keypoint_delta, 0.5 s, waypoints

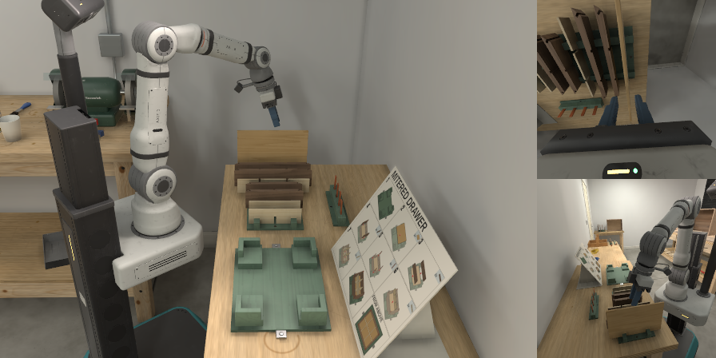R 31 669 1617, 29 96 0, -1 0 100, 30. Camera 1717, 0 48 88, 100 -1 0

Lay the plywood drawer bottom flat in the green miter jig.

R514547503502501513501500490
